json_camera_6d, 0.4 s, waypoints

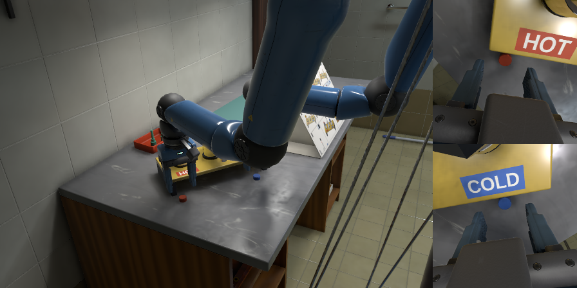R 121 56 1080, 6 89 45, 91 -23 34, 57. L -98 110 999, 5 89 45, 92 -22 33, 57. Base. Camera 601, -5 -89 -45
{"right": {"position": [0.121, 0.056, 1.080], "rotation": [-0.402, -0.392, 0.827, 0.914, -0.227, 0.337], "gripper": 0.057}, "left": {"position": [-0.098, 0.110, 0.999], "rotation": [-0.395, -0.395, 0.829, 0.917, -0.221, 0.332], "gripper": 0.057}, "base": [0.000, 0.000, 0.000]}

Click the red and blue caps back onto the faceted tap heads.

{"right": {"position": [0.123, 0.094, 1.100], "rotation": [-0.402, -0.392, 0.827, 0.914, -0.226, 0.337], "gripper": 0.036}, "left": {"position": [-0.094, 0.148, 1.019], "rotation": [-0.395, -0.395, 0.829, 0.917, -0.221, 0.332], "gripper": 0.036}, "base": [0.000, 0.000, 0.000]}
